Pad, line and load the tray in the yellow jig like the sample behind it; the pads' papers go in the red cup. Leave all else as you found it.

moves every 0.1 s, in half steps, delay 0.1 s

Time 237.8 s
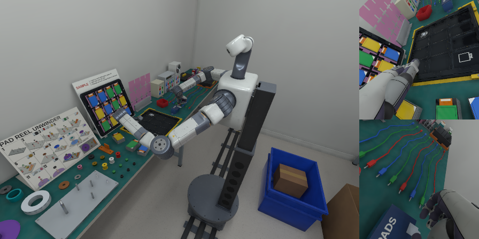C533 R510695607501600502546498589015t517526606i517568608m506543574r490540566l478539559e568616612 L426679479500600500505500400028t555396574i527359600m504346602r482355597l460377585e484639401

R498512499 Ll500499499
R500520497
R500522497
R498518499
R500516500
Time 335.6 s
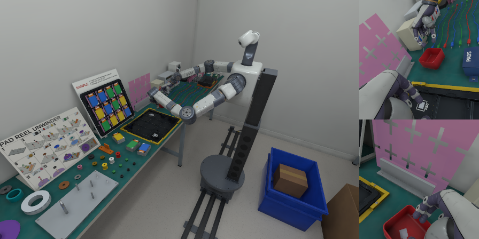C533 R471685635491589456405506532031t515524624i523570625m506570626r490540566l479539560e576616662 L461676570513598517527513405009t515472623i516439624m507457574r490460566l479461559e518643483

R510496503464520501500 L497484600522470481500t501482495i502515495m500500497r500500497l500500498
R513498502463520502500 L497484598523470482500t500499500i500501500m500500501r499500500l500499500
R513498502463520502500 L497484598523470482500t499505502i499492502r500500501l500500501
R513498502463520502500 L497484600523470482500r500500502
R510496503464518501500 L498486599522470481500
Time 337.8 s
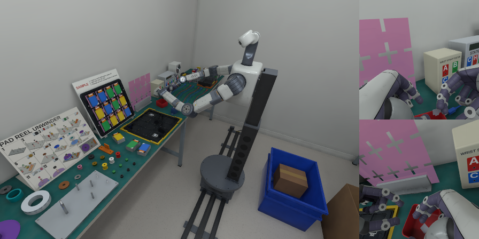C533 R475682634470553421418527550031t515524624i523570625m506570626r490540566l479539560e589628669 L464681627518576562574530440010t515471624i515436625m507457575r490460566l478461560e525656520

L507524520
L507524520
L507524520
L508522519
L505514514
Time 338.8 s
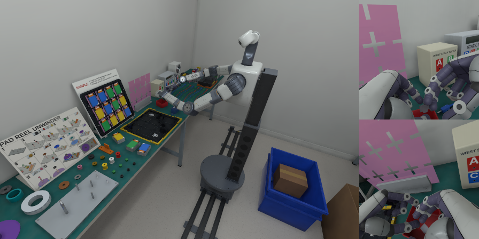C533 R475682634470553421418527550031t515524624i523570625m506570626r490540566l479539560e589628669 L466688633518576562574530440010t515471624i515436625m507457575r490460566l478461560e527656525

hold
hold
Lt500495500i500504500
Lt500495500i500504500
Lt500495500
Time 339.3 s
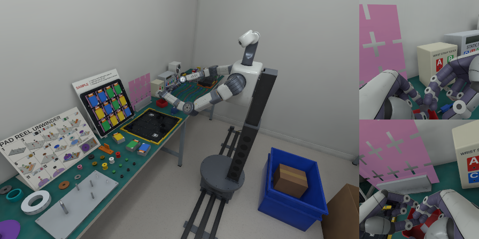C533 R475683634470553421418527550031t515524624i523570625m506570626r490540566l479539560e589628669 L466688633518576562574530440000t515463625i516442625m507457575r490460566l478461560e527656525

Lt500495500i500504500
Lt500495500i500504500
Li501504500
Li501505500
Lt501496498i501504498m500500499
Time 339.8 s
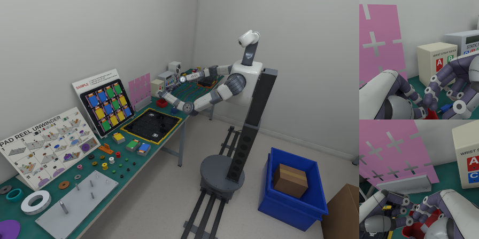C533 R475683634470553421418527550031t515524624i523570625m506570626r490540566l479539560e589628669 L466688633518576562574530440000t515459625i516445626m507457575r490460566l478461560e527656525

Lt501491496i501508496m500500497r500500498l501500498
Lt501487495i501510495r500500497
Lt501488496m500500497l501500497
Lt501490496m500500497r500500497l501500497
Lm500500497r500500497
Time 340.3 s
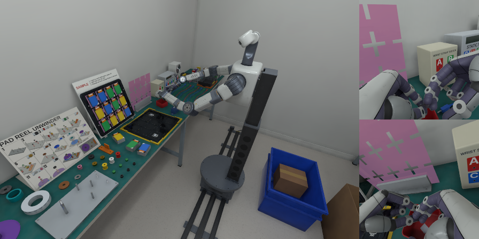C533 R475682634470553421418527550031t515524624i523570625m506570626r490540566l479539560e589628669 L466688633518576562574530440000t515457624i516446625m507456571r490460563l479461557e527656525

Lm500500497r500500497l500500498
Lm500500497r500500497l500500498
hold
Lm500500497r500499497l500499498
Ri501501500
Lm500500497l500499498
hold
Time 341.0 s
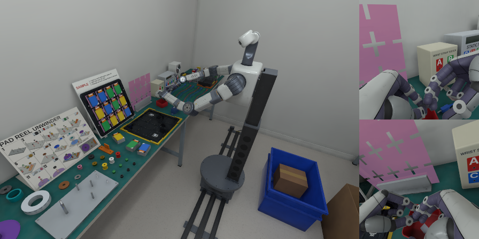C533 R475682634470553421418527550031t515524624i524570625m506570626r490540566l479539560e589628669 L466688633518576562574530440000t515457624i516446625m507456566r491460558l479460553e527656525

Lt502490497m500499498r499499499l500499499
R500496500
R503492500i499500500
R503488500 Lr500499499l500499499
R503486502e500484507
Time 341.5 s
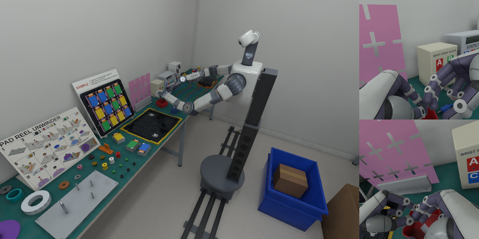C533 R476682634470553421418527550032t515524624i524570625m506570626r490540566l479539560e589628670 L466688634518576562574530440000t515457624i516446625m507455563r490459557l478459551e527656525

R502484504
R505484506
R508486506
R507484508
hold
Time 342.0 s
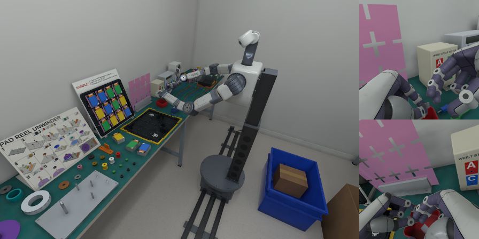C533 R477678636470553421418527550031t515524624i523570625m506570626r490540566l479539560e591624672 L466688633518576562574530440000t515457624i516446625m507455563r490458556l478458551e527656525

R502496501
hold
R500500500
hold
R507494510
R518484526
R532470547
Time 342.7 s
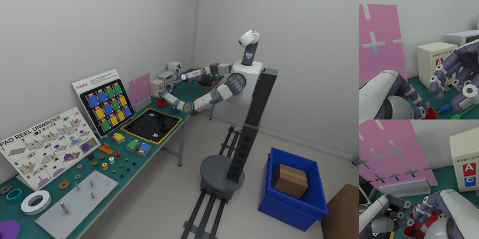C533 R478677637470553421418527550031t515524624i523570625m506570626r490540566l479539560e591623673 L466688633518576562574530440000t515457624i516446625m507455563r490458556l478458551e527656525

R544460565501500498500
R550452573505500496500
R549448572511500496500e548454539
R543446562518500493500e538438533 L500502500496500499500
R536446552526502489500 L497504500487500500500
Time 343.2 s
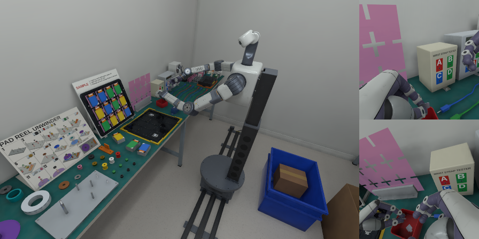C533 R488667652470558424418526551031t515524624i523570625m506570626r490540566l479539560e602618681 L467688634518576562574530440000t515457624i516446625m507455563r490458556l478458551e527656525

R532444544531504486500 L497506500478498503500
R530444540535504484500 L497510500468498506500
R528446539536502482500 L497512500462498507500
R528446539538502483500 L496512502460498507500
R527448540538502483500 L496512502460498507500
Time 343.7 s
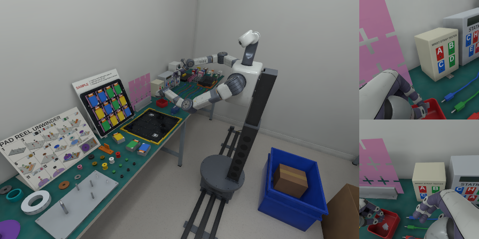C533 R496654663477579442423521560031t515524624i523570625m506570626r490540566l479539560e608600685 L466690633515589543574519436000t515457624i516446625m507455563r490458556l478458551e524652528

R528448539536504485500 L494512501461498506500
R527446538536504485500 L497514500465498506500
R527446538538504483500e503442492 L497518500472498504500
R525446536536502482500 L500524500480498503500
R525448536536502482500 L497528500488498503500
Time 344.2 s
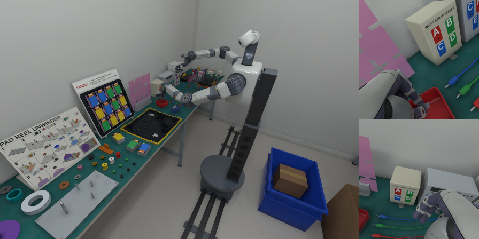C533 R503642674487594470427511567031t515524624i523570625m506570626r490540566l479539560e610587685 L465694632511598517575504434000t515457624i516446625m507455563r490458556l478458551e522645537

R526452535535502484500 L500534500490500503500
R525454534534504485500 L502536501492500501500
R521462528530504487500 L502530501
R516470522522502491500
R509482514515500494500
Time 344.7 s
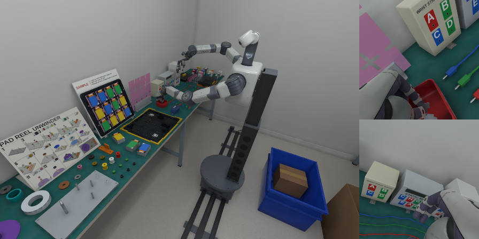C533 R509632682498600496429501571031t515524624i523570625m506570626r490540566l479539560e610577683 L465702632509599511575500434000t515457624i516446625m507455563r490458556l478458551e524644542

R505492506
hold
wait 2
Lt501495498i501505498
Lt499500500i500501500
Lt500502500i500498500
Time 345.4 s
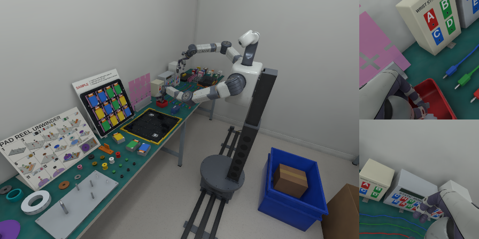C533 R510630684500600500429500571031t515524624i523570625m506570626r490540566l479539560e610576682 L465702632509599511575500434000t515458624i516446625m507455563r490458556l478458551e524644542

Lt500504500i499496500
Lt501513500i499489500m500500502r500501502l500501501
Lt500513500i499488500m500501505r500502506l501503503
Lt500509500i499493500m500501504r500500505l500501504
Lm500501507r500501503l500501503
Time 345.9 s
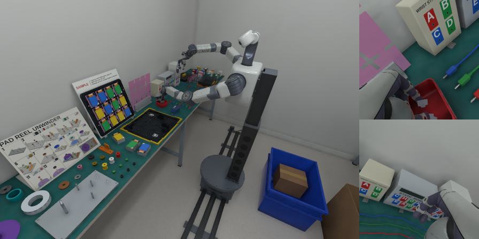C533 R510630684500600500429500571031t515524624i523570625m506570626r490540566l479539560e610576682 L465702632509599511575500434009t515470624i515435625m507456566r490460559l478460553e524644542

Li500501500r500500502l501501506
Lm499500505r500500502
Lr500500502
Lm500500502r500500502
Lr500500502
Lm500500501r500500502
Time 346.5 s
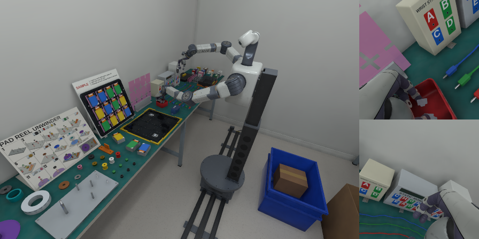C533 R510630684500600500429500571031t515524624i523570625m506570626r490540566l479539560e610576682 L465702632509599511575500434010t515471624i515435625m507457574r490459564l479461559e524644542

Lr500500502
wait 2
L502498497
L506496495
L509494492
L509494492
L506494495
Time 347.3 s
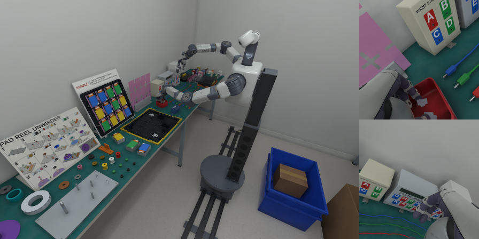C533 R510630684500600500429500571031t515524624i523570625m506570626r490540566l479539560e610576682 L466701631509599511575500434010t515471624i515435625m506457574r490460566l479461559e524645540

hold
hold
hold
Lt500499501i501498500
Lt500493498
hold
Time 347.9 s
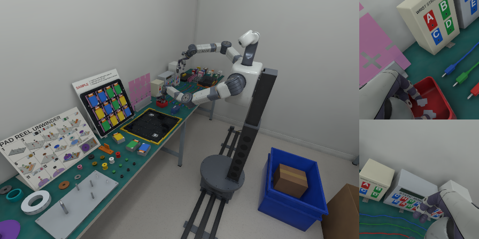C533 R510630684500600500429500571031t515524624i523570625m506570626r490540566l479539560e610576682 L466701630509599511575500434010t515471624i516435625m506457574r490460566l479461559e523646539

Lt501493498i501499500
Lt501493498i501499500
Lt501493498i501499500
Lt501493498i501499500
Lt501493497i501499500
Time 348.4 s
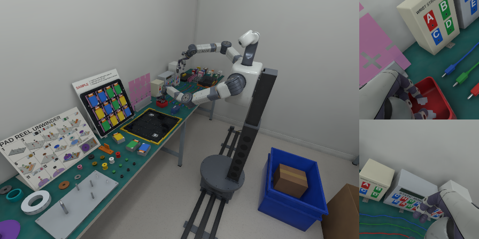C533 R510630684500600500429500571031t515524624i523570625m506570626r490540566l479539560e610576682 L466701630509599511575500434001t516460622i517433625m506457574r490460566l479461559e523646539

Lt502493497i501498500
Lt502493497
Lt501495498i501498500
Lt501496498i501498500
Lt500497499i501498500
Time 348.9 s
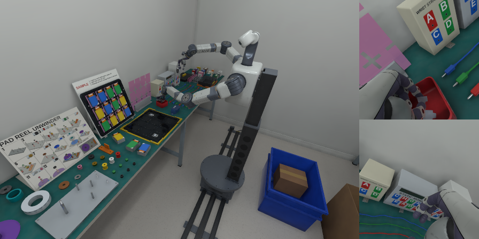C533 R510630684500600500429500571031t515524624i523570625m506570626r490540566l479539560e610576682 L466700630509599511575500434000t518450618i519430625m506457574r490460566l479461559e523646539

Lt500497499i501498500
hold
Lt500498499i501499500
Lt501498499
Lt501498499i501501500
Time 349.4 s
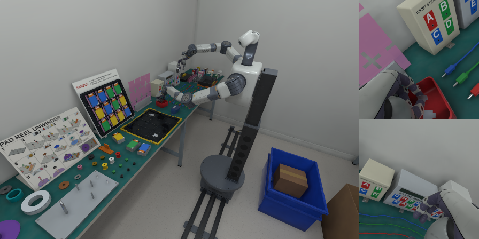C533 R510630684500600500429500571031t515524624i523570625m506570626r490540566l479539560e610576682 L466700630509599511575500434000t519447616i520428625m506457574r490460566l479461559e523646539

Lt501498499
Lt500498499
Lt500498499i501501500
Lt500498499i500501500
Lt500498499i500501500
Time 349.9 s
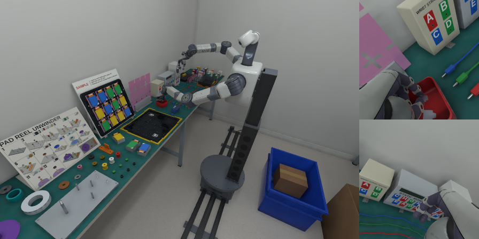C533 R510630684500600500429500571031t515524624i523570625m506570626r490540566l479539560e610576682 L466700630509599511575500434000t519444615i521429625m506457574r490460566l479461559e523646539

Lt500498499i500501500
Lt500498499i500501500
Lt501498499
Lt501498499i500501500
Lt501498499i500501500
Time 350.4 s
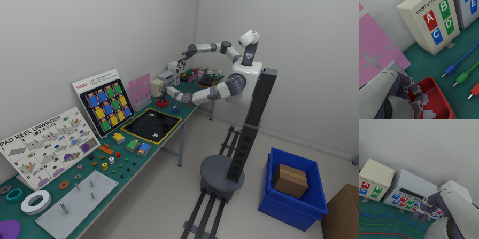C533 R510630684500600500429500571031t515524624i523570625m506570626r490540566l479539560e610576682 L466700630509599511575500434000t520441614i521430625m506457574r490460566l479461559e523646539

Lt500498499
Lt500498499i500501500
Lt500498499
Lt500505503i500498500
hold
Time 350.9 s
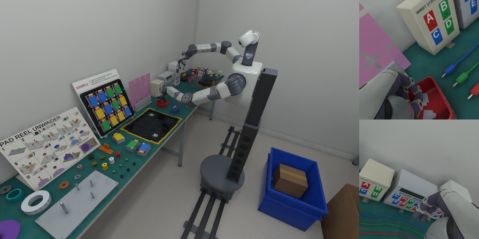C533 R510630684500600500429500571031t515524624i523570625m506570626r490540566l479539560e610576682 L466700630509599511575500434000t520440613i521431625m506457574r490460566l479461559e523646539

Lt501505503
Lt500505502i500498500
Lt499505502i500498500
Lt498505502
Lt498505502
